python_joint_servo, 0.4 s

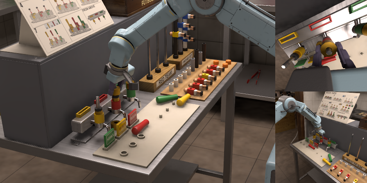R joints -1 54 2 74 -21 39 11, 754 13 129, 33 -7 -94, -18 -98 1, 35. Torso joints 576. Base. Camera 8 1260 741, 42 -82 -39, -89 -44 -4
arm.servo_j([-0.025, 0.939, 0.029, 1.286, -0.363, 0.680, 0.187])
arm.gripper.move(0.035)
torso.move(0.576)
base.move(0.000, 0.000, 0.000)

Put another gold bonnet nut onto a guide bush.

arm.servo_j([-0.025, 0.949, 0.027, 1.288, -0.361, 0.666, 0.192])
arm.gripper.move(0.025)
